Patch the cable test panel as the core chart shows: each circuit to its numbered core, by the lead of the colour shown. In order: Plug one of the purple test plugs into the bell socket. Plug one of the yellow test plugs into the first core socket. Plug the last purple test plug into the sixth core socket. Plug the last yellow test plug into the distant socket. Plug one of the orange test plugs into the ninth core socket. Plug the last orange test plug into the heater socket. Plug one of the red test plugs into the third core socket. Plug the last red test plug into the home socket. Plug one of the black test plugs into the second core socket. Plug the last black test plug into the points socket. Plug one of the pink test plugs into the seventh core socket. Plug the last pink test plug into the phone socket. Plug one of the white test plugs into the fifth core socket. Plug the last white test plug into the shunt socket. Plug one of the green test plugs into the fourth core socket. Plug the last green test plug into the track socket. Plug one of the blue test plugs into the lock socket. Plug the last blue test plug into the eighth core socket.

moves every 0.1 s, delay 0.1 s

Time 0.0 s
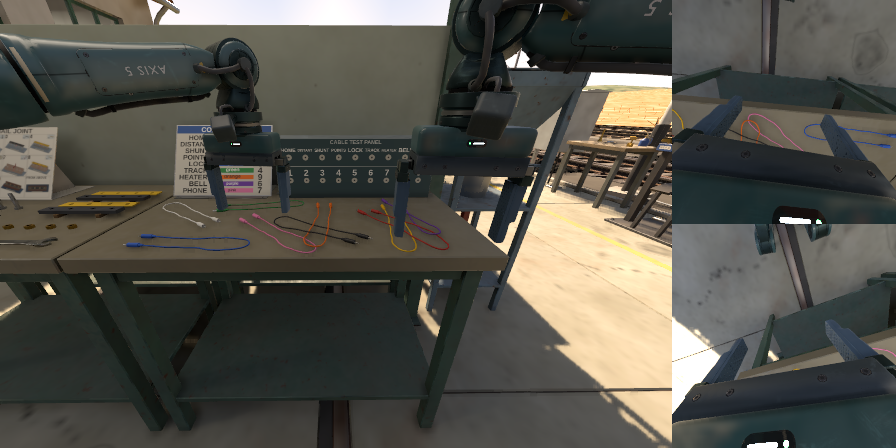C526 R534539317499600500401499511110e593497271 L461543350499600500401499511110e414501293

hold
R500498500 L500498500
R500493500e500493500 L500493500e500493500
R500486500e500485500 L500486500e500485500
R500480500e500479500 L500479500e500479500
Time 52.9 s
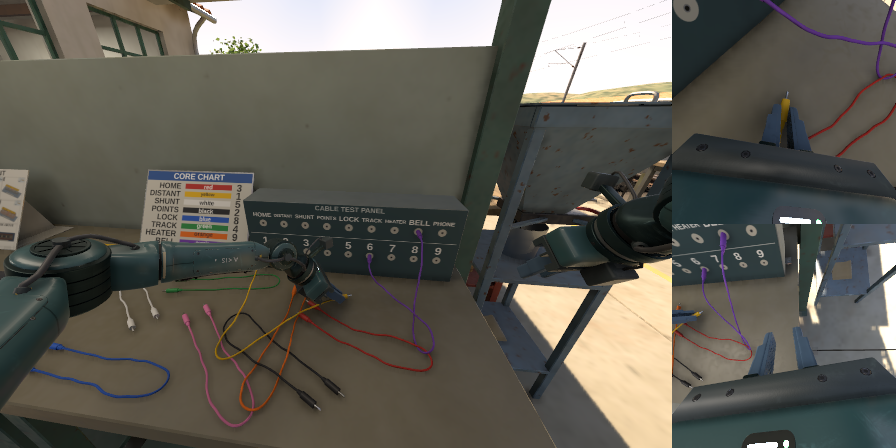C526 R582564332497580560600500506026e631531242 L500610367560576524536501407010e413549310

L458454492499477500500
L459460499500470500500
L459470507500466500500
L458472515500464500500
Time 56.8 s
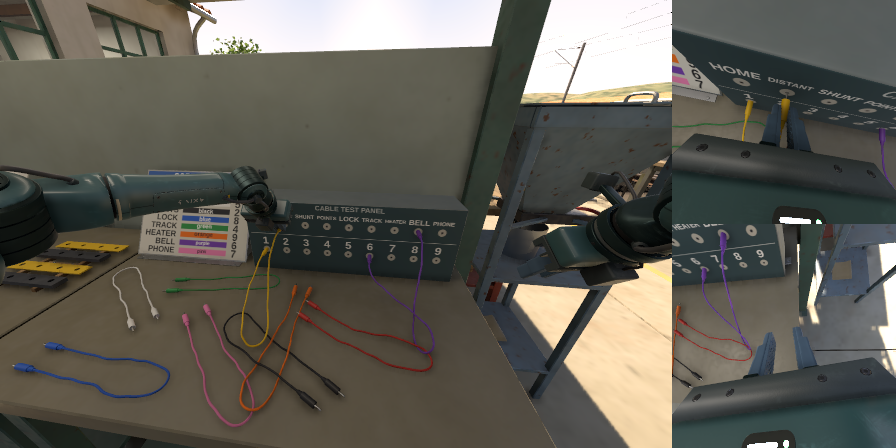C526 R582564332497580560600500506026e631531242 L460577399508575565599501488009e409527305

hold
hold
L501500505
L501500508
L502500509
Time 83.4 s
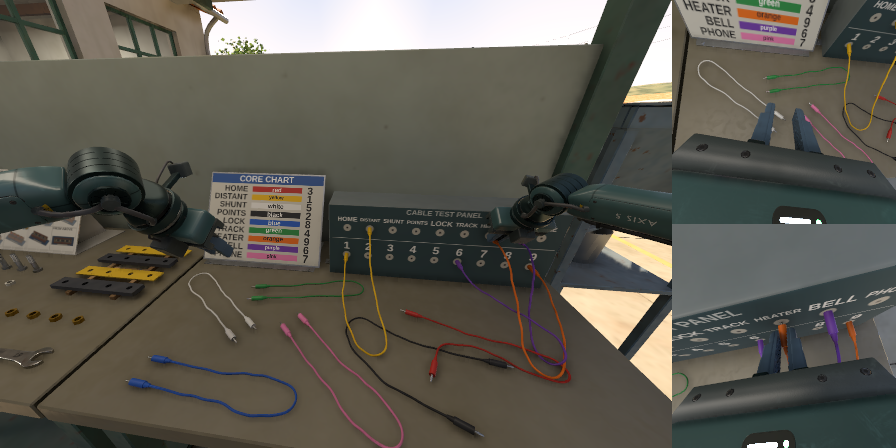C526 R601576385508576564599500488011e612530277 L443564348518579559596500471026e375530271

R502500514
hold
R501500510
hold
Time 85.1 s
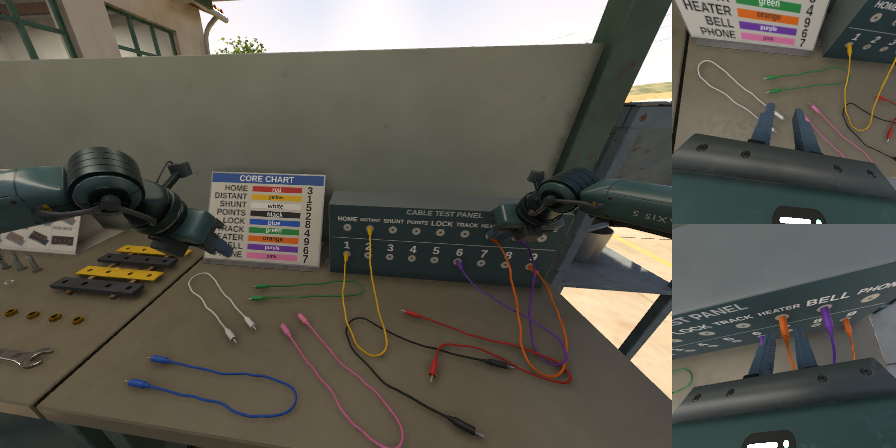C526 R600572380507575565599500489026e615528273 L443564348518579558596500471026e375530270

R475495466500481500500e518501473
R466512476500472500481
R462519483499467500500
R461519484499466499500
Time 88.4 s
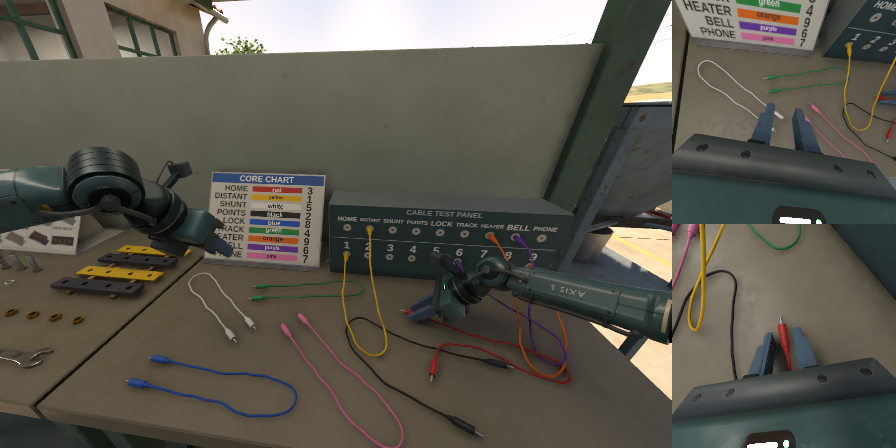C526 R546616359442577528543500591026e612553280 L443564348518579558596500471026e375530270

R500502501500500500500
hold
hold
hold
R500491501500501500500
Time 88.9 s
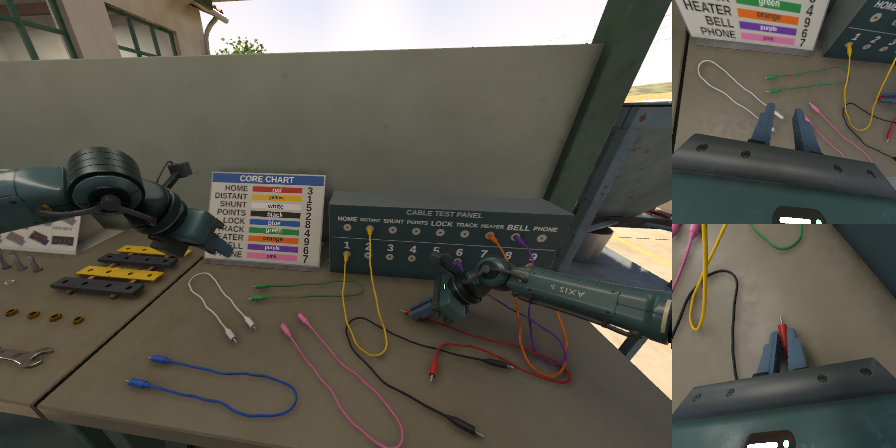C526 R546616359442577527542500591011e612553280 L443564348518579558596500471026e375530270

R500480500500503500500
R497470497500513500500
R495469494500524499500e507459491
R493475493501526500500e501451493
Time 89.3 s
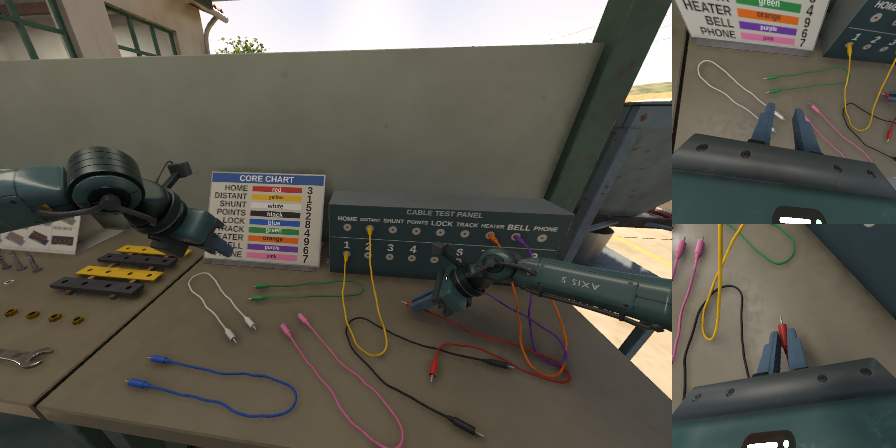C526 R545607358446577534553500585011e613548278 L443564348518579558596500471026e375530270

R494482495501524500500e494454497
R495487496500523501500e491466500
R493487498499524501500e491480503
R492488500500525500500e493496506
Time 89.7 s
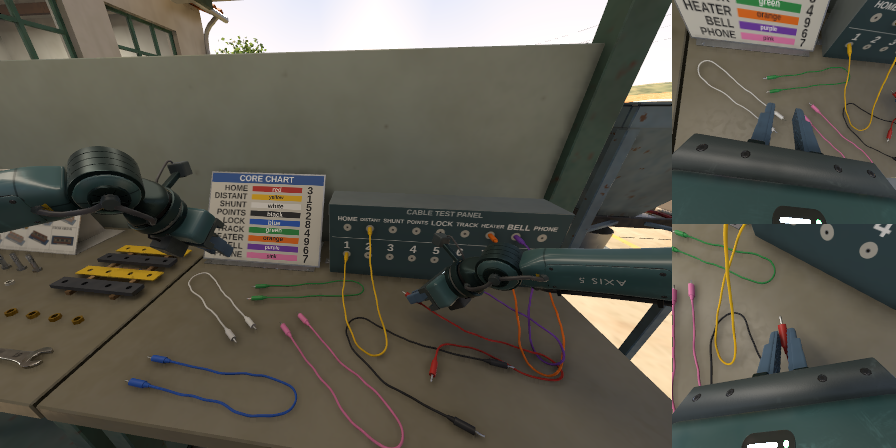C526 R543600356461576551579499562011e612530277 L443564348518579558596500471026e375530270

R490487504501527500500e492505510
R489486507501530501500e483503517
R486484511501534501500
R486484520502534500500
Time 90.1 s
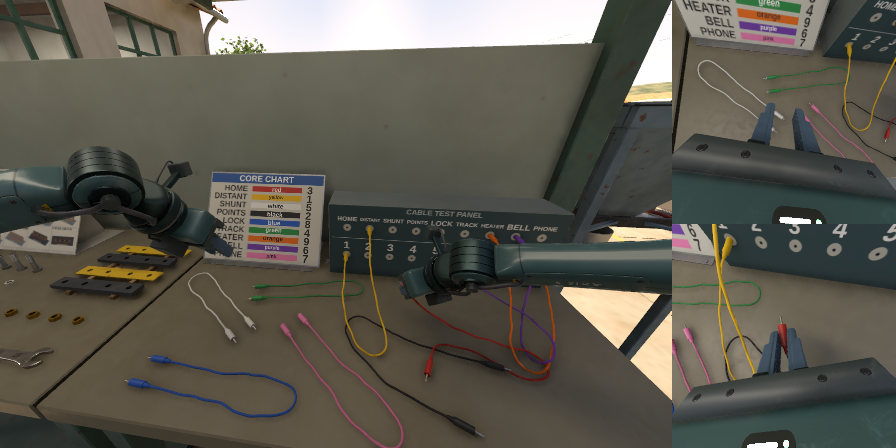C526 R538595358483576562596500526011e607529281 L443564348518579558596500471026e374530270

R489489529501531500500
R496496536500520500500
R501501537500509500500
R503503531
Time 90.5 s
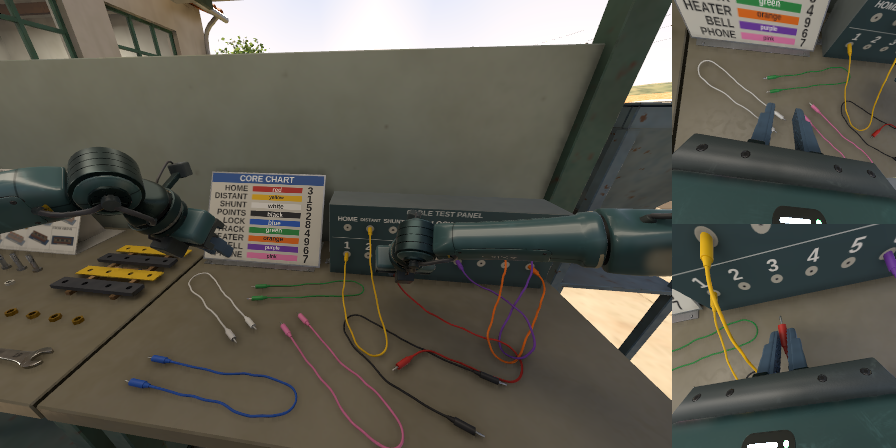C526 R535591370507576564599499490011e592529292 L443564348518579558596500471026e375530270

R502503521
R501501510501500500500
R501500503
hold
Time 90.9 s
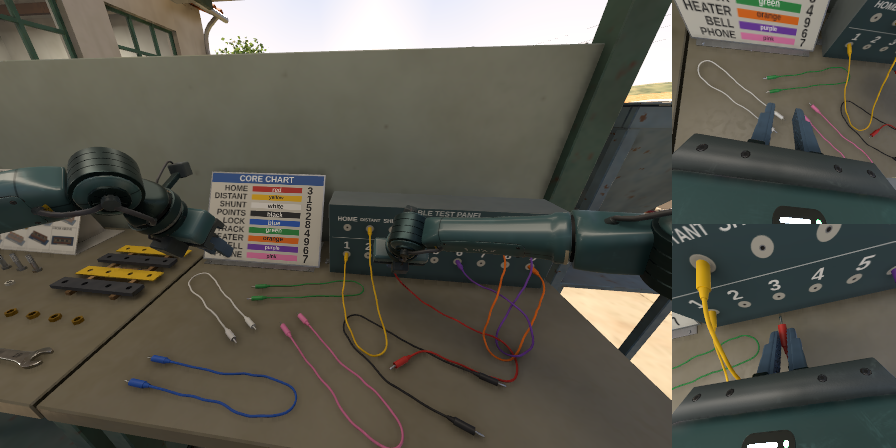C526 R535592378508576565599499489011e587532295 L443564348518579558596500471026e375530270

hold
hold
R500506506e495500502
R501512512
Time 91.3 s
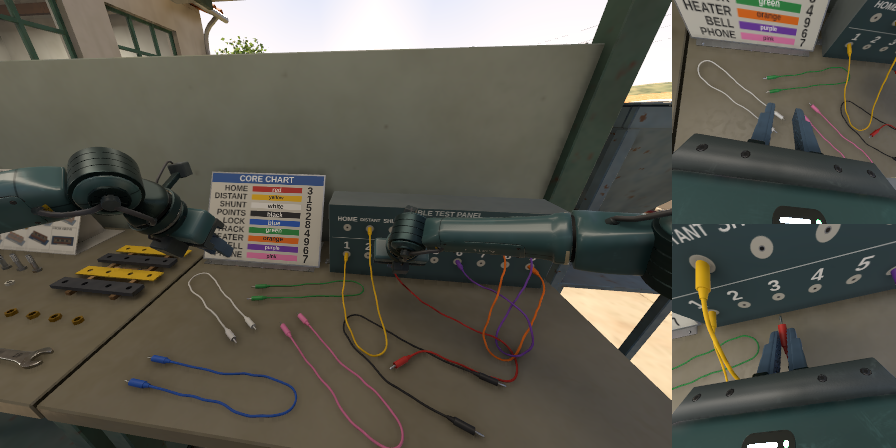C526 R535592378508575565599499489011e587532295 L443564348518579558596500471026e375530270

R502516516
R503516517
R502512516
R502507513
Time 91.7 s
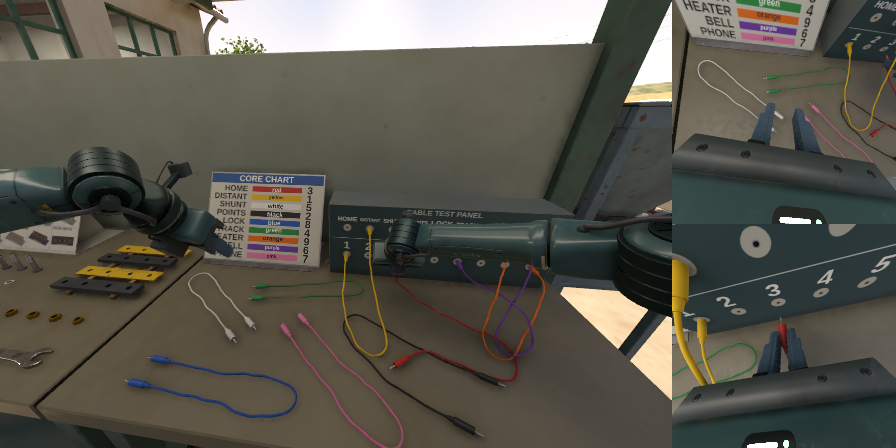C526 R536598384508576565599499489011e583535297 L443564348518579558596500471026e375530270

R501503510
R501501508
R501500507
R501500506
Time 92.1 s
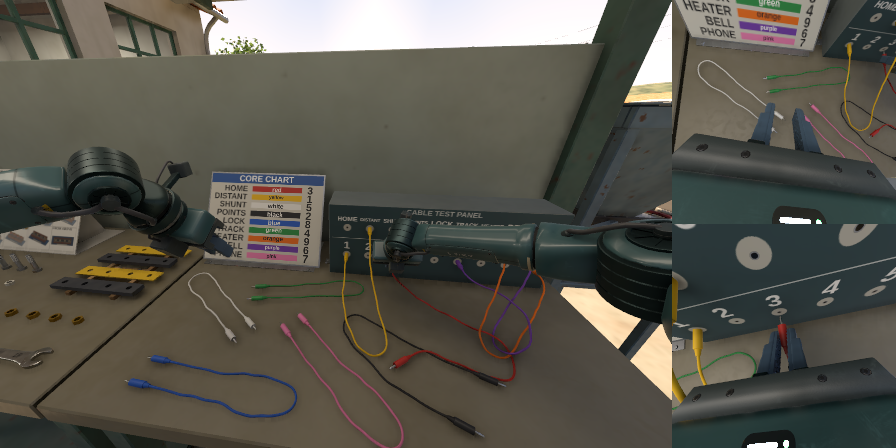C526 R537600389508576565599499489011e581538298 L443564348518579558596500471026e375530270

R500500505
R500499505
hold
hold
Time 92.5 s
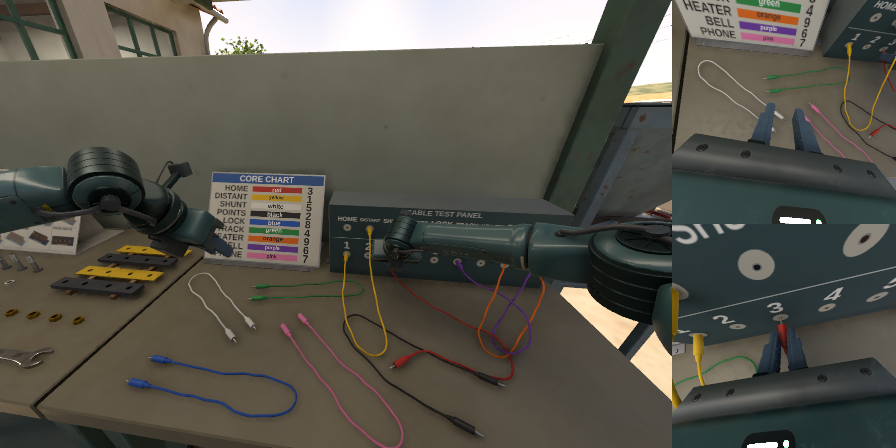C526 R537600391508576565599499489011e579539299 L443564348518579558596500471026e375530270

hold
R501500504
R501500508
R501500510
R502500510
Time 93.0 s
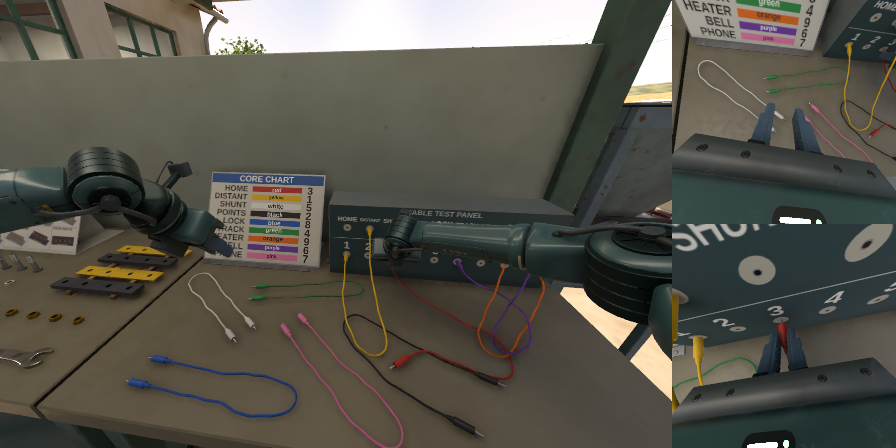C526 R537600392508576565599499489011e578539300 L443564348518579558596500471026e375530270

R502500511
R502500513
R502501512
hold
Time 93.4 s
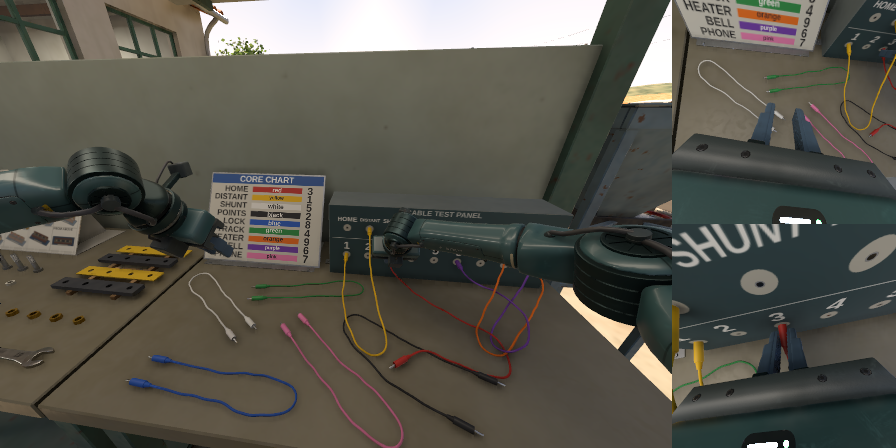C526 R537599394508577564599499489011e577540300 L443564348518579559596500471026e375530271

hold
R502501507
R501501504
R501501502
R500501500502500500515
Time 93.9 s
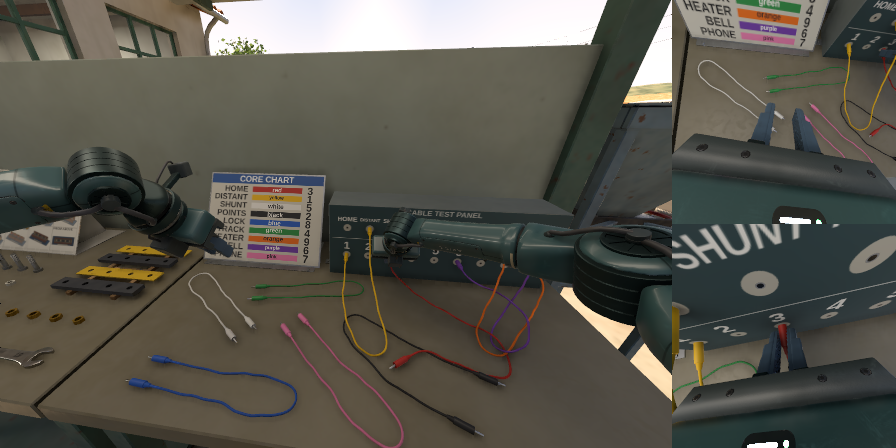C526 R537599394508577564599499489011e577540300 L443564348518579558596500471026e375530271

R500501499
R500501499
hold
R500498498
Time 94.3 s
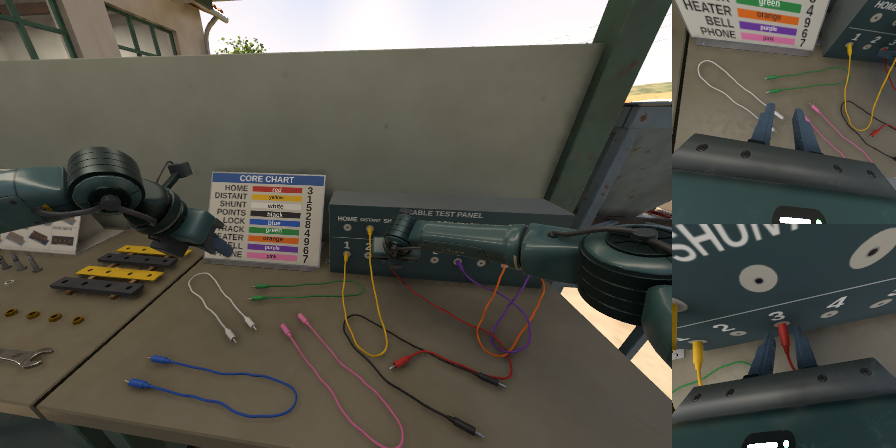C526 R537600393508576565599499489026e578540300 L443564348518579558596500471026e375530270

R499491489500500501500
R498481478
R496469468
R495462463500499500500e521469485
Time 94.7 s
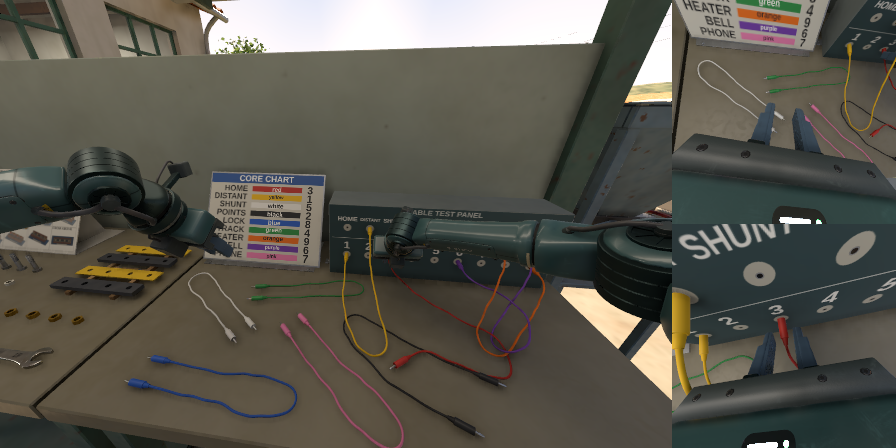C526 R537596388507575565599500489026e582536298 L443564348518579558596500471026e375530270

R497457463500494500500e525469481
R499459466500487500500e529473477
R501473470500478500500e536487475
R502489471501470500500e541501473
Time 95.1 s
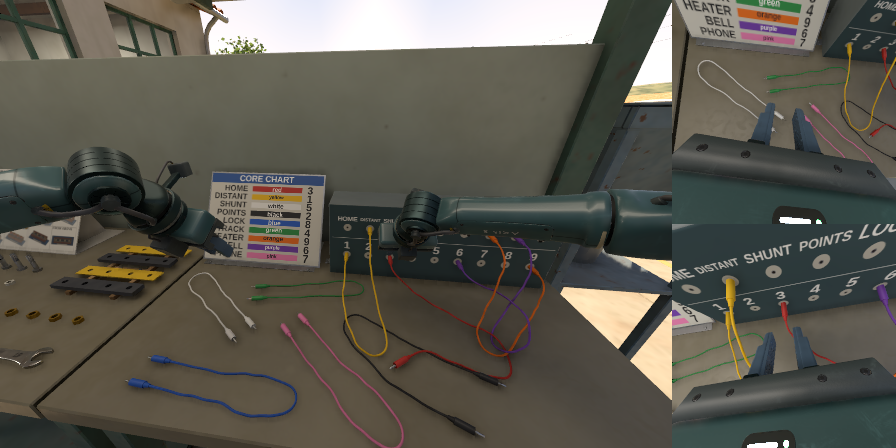C526 R536579374501575566600500498026e592524290 L443564348518579558596500471026e375530270

R503502471501466500500e542510472
R503508472501465500500
R502512473501466500500
R502516474501465501500
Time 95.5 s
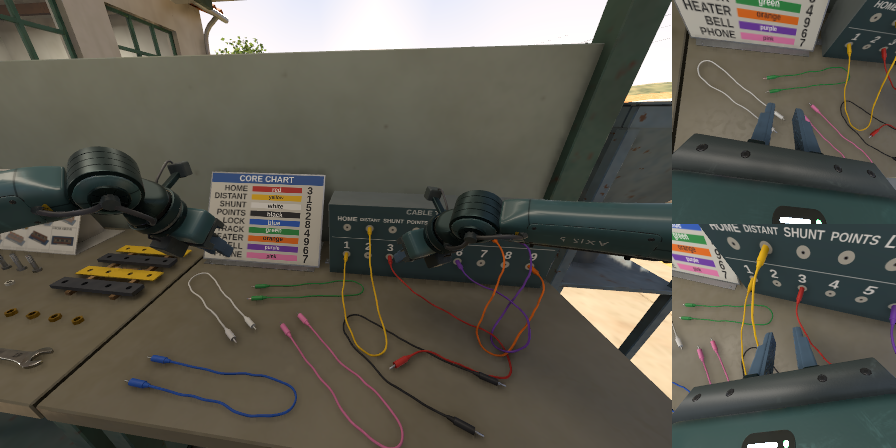C526 R537577362472574562591499542026e609527279 L443564348518579558596500471026e375530270

R503519475501465501500
R504521475501465501500
R504521476501465501500
R503521476501465501500
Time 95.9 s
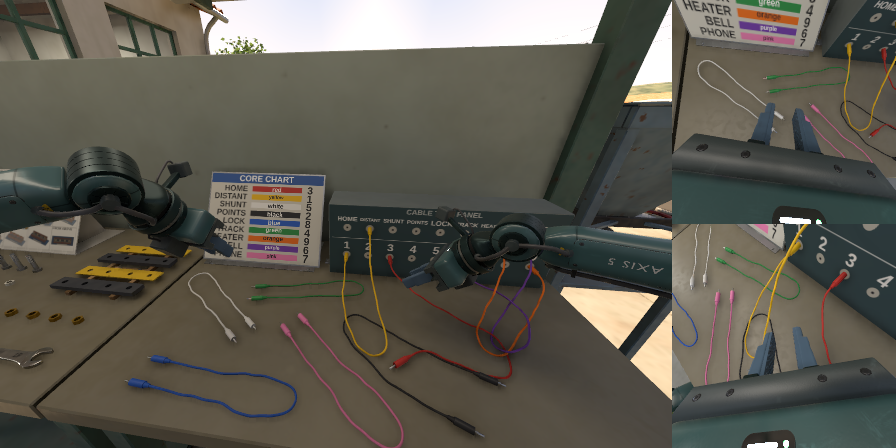C526 R538585351445572542560499580026e618538272 L443564348518579558596500471026e375530270

R504520478501465502500
R505518480501465502500
R505516482501465501500
R505513484500466501500
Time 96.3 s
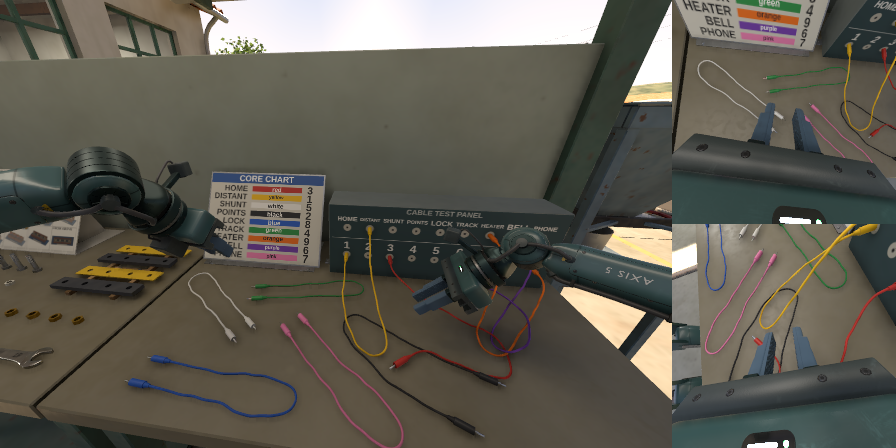C526 R540593342430570512515499599026e619549272 L443564348518579558596500471026e375530270

R506510487500466501500
R506510489500467502500e478504523
R502516490499474501500e479507520
R498522492499482500500e483510514
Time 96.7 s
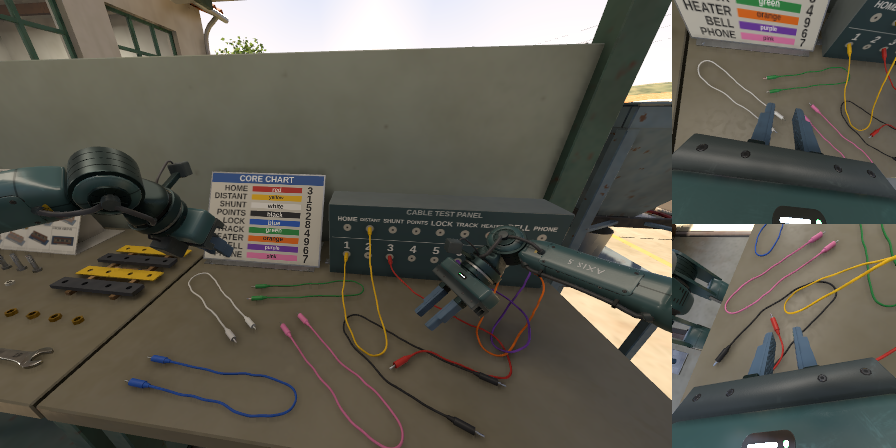C526 R543598336431569478467498595026e612554280 L443564348518579558596500471026e375530270

R496522494500491500500e490511508
R497517497e497505502
R498509498e500502500
Re500502500
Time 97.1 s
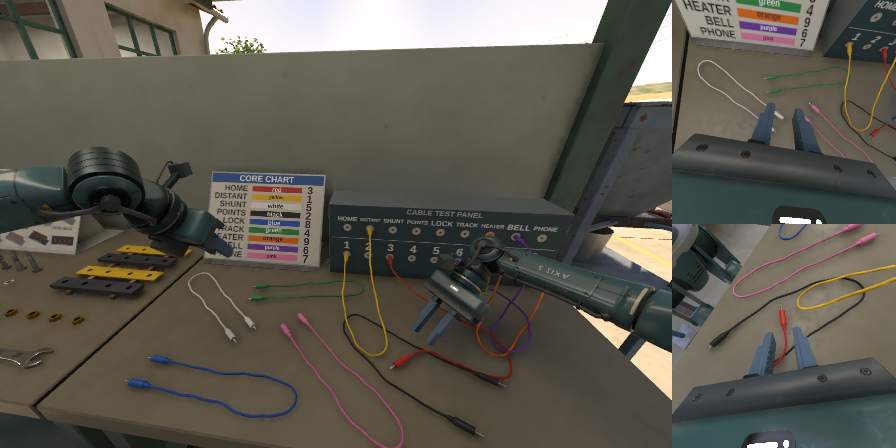C526 R542606334435568466452498588026e607557284 L443564348518579558596500471026e375530270

hold
hold
hold
R493503496499500499500
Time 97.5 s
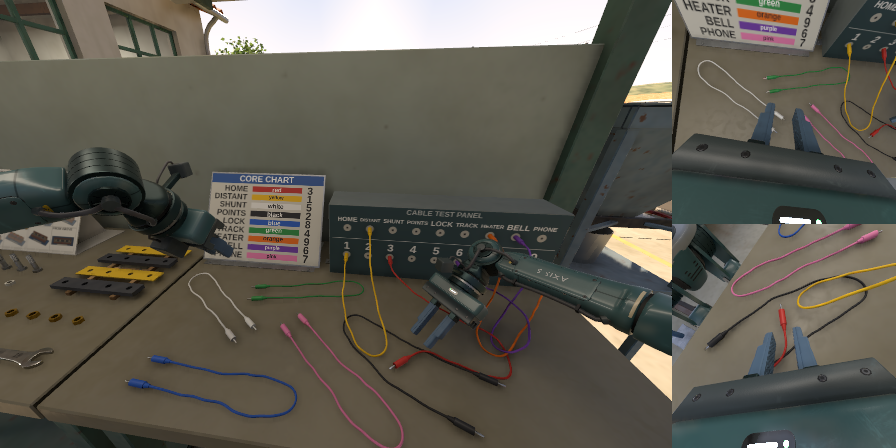C526 R541607333435569467453498588026e607558284 L443564348518579558596500471026e375530270

R486506492498500499500
R481509489
R481510489499501500500
R484513490500502500500
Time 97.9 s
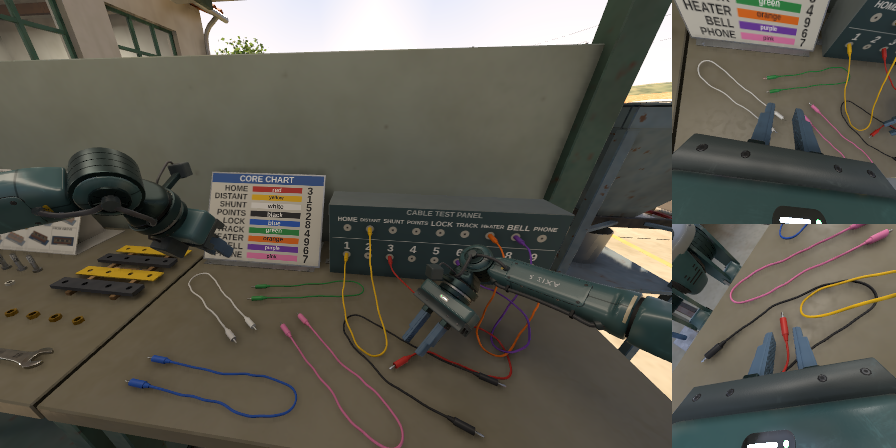C526 R536610330436569465452500588026e607559284 L443564348518579558596500471026e375530270

R488515493
R493515496
R496512498
R498506499
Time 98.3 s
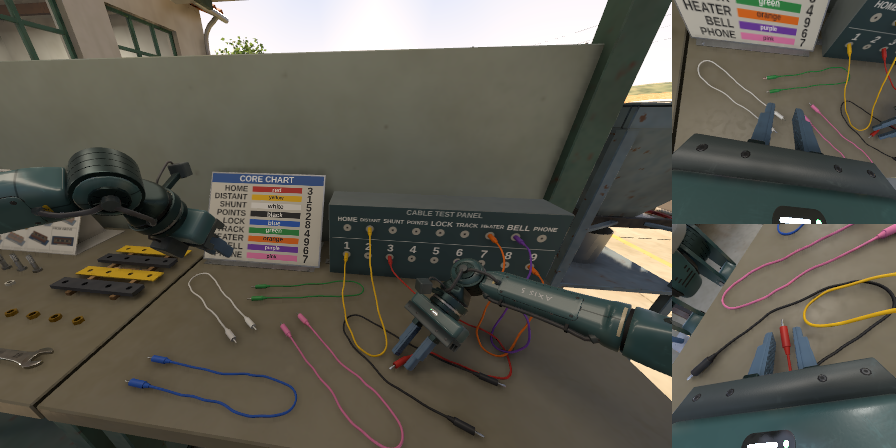C526 R531616327435569466454500589026e606562284 L443564348518579558596500471026e375530270

R499502499
hold
hold
R499502499499500500475
hold
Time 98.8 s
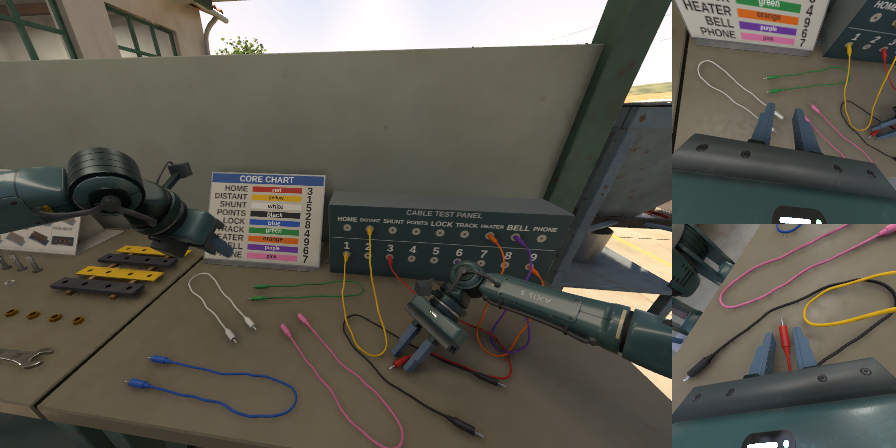C526 R531616327435569467454500589026e606563284 L443564348518579558596500471026e375530270

hold
hold
hold
hold
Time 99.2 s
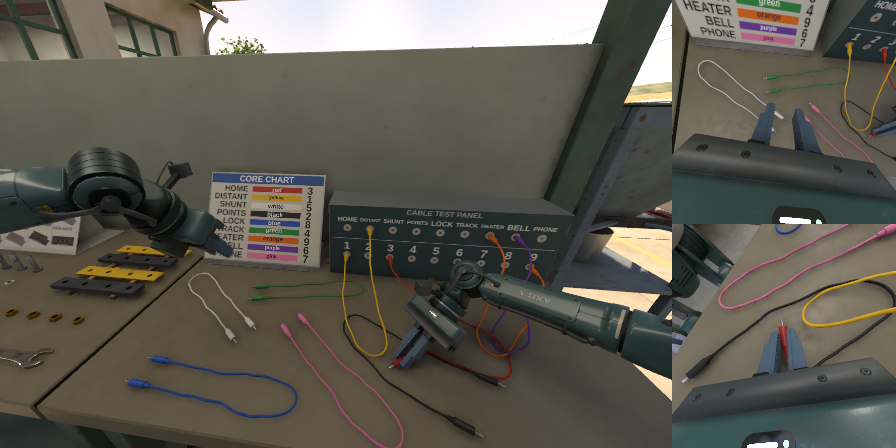C526 R531616328435568467455500589010e606563284 L443564348518579558596500471026e375530270

R502491500
R503478503500502499500
R498462512500512500500e510481495
R492456520500522500500e513476492
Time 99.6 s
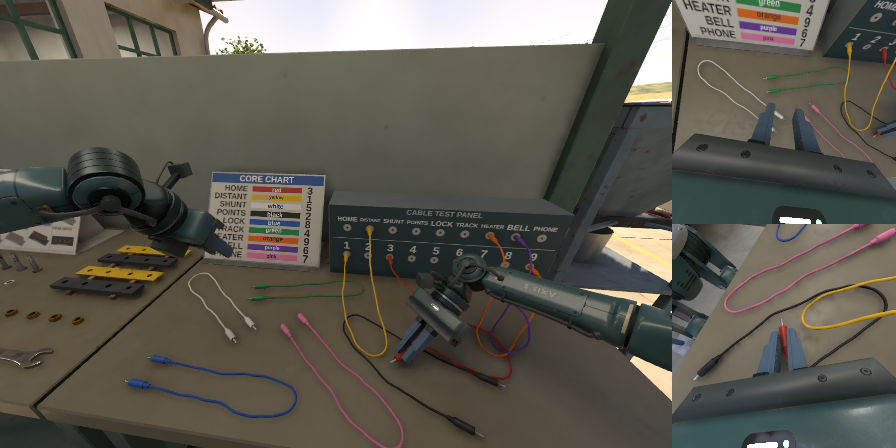C526 R531610328435569468457500590010e607561283 L443564348518579558596500471026e375530270

R486456526500530500500
R483462527501534500500
R482469528501535501500
R483476528501536501500
